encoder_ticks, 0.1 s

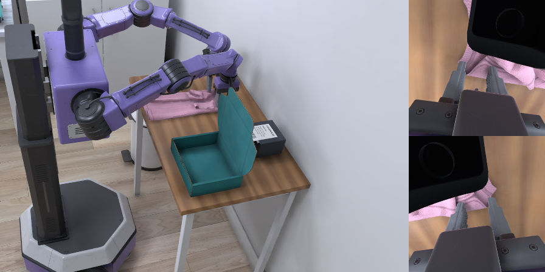R joints 111 -13 31 42 0 -86 -32, 625 -6 36, 0 0 -100, 100 -2 0, 36. L joints 102 18 67 61 -38 -90 -27, 626 105 34, 0 -12 -99, -100 1 0, 36. Torso joints 607. Base. Camera -65 -1279 1151, 33 66 -67, 93 -33 13
3313,1901,2398,2525,2045,1068,1683,36,3213,2258,2809,2741,1614,1026,1743,36,607,0,0,2048

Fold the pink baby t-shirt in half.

3310,1900,2398,2523,2043,1070,1677,36,3213,2258,2808,2743,1612,1029,1743,36,607,0,0,2048
